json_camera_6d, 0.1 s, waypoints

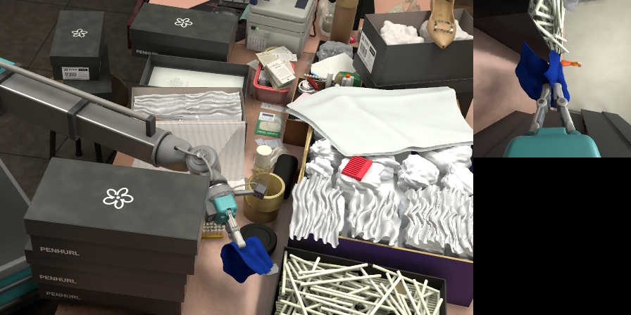R 5 173 1356, 38 80 -46, 19 -56 -81, 2. Camera 1913, 7 -74 -67
{"arm": {"position": [0.005, 0.173, 1.356], "rotation": [0.904, -0.217, 0.367, 0.193, -0.560, -0.806], "gripper": 0.002}}

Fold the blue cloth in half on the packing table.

{"arm": {"position": [0.001, 0.210, 1.389], "rotation": [0.905, -0.216, 0.368, 0.198, -0.552, -0.810], "gripper": 0.005}}
